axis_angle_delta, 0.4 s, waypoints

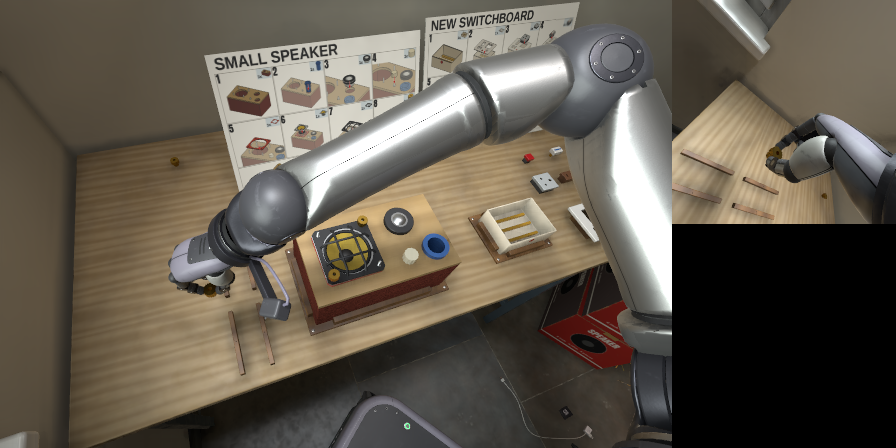R 535 -11 183, 1 0 -100, 78 63 1, 5, tips 13 27 104, 13 52 105, 6 38 53, -8 35 47. Base. Camera 338 49 630, 23 -47 -85, -82 -56 9

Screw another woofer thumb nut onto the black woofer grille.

position: -3.8 -13.3 -0.2; rotation: -0.04 0.11 0.99 4.9; gripper: 0.0; thumb: 0.1 1.0 -0.3; index: 0.2 -1.0 -0.4; middle: 0.0 0.0 0.0; ring: 0.0 0.0 0.1
base: 0.0 0.0 0.0
